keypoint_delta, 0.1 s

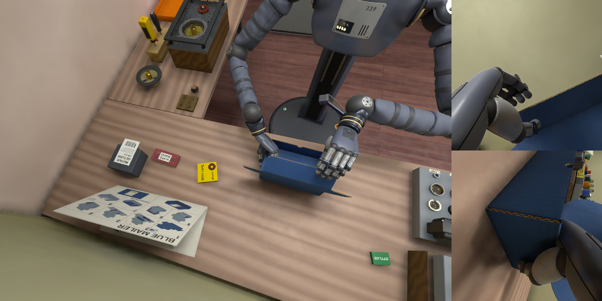R 58 895 310, -30 64 -71, 94 5 -35, 4, tips 14 38 123, 20 56 125, 3 57 124, -12 56 121, -28 56 110. L 202 648 208, -49 62 -61, 21 77 61, 37, tips 15 -21 124, 21 -73 125, 4 -73 125, -12 -73 122, -27 -75 109. Base. Camera 929, -10 91 39, 99 11 0

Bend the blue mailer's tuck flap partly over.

R500513500504500498496500502t505528486i500484493m501494497r501496498l500499500 L498501497502504504500498499t500500500i500500500m500500500r499500500l500500500 B500500500
